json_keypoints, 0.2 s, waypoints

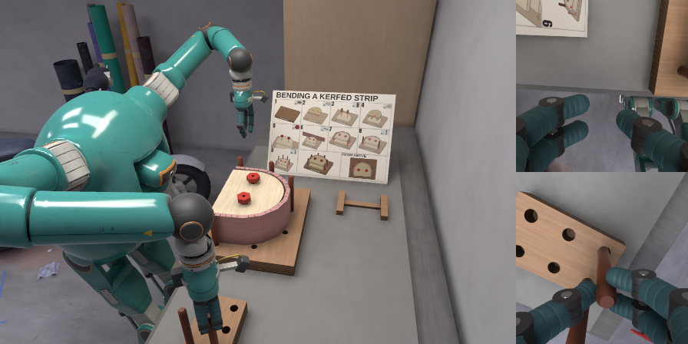R 450 -391 163, 0 0 -100, 50 -86 0, 6, tips 0 -11 145, 12 11 146, -12 12 146. L 322 294 200, 0 0 -100, 1 -100 0, 21, tips 0 20 146, 12 -18 147, -12 -18 147. Base. Camera 675 -774 739, -24 81 -53, 97 25 -6
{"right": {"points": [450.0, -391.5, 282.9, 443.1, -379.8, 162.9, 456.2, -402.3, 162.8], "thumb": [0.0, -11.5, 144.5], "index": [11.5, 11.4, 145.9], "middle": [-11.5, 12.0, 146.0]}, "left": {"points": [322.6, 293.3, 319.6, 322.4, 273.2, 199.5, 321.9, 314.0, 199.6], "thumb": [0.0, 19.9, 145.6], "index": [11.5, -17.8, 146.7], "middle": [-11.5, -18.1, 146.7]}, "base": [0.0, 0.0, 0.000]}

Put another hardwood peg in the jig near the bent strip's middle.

{"right": {"points": [450.7, -390.2, 296.9, 444.8, -382.0, 176.9, 455.0, -399.2, 176.9], "thumb": [0.0, -3.8, 141.5], "index": [11.5, 5.5, 143.8], "middle": [-11.5, 5.7, 143.7]}, "left": {"points": [323.7, 293.1, 319.6, 322.8, 272.9, 199.6, 322.4, 313.7, 199.6], "thumb": [0.0, 20.6, 145.5], "index": [11.5, -18.2, 146.5], "middle": [-11.5, -18.7, 146.8]}, "base": [0.4, 0.3, 0.000]}
